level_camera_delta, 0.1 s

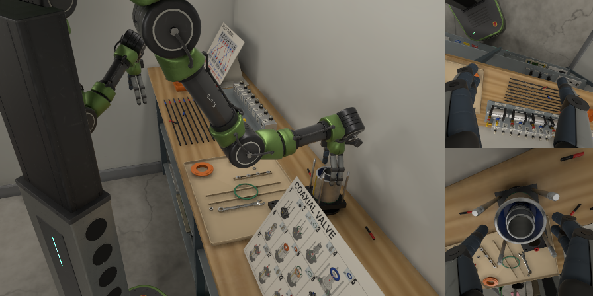R 373 768 1028, 1 100 -1, 4 -1 -100, 106, tips 0 -61 145, 12 62 147, -12 62 147. L -339 644 1367, 0 100 0, -46 0 89, 126, tips 0 75 145, 12 -74 147, -12 -74 147. Base. Camera 1780, 0 55 83, 100 -1 0

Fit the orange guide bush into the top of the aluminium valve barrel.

R492448524500497500501t500497500i500500500 L500500500 B500500500
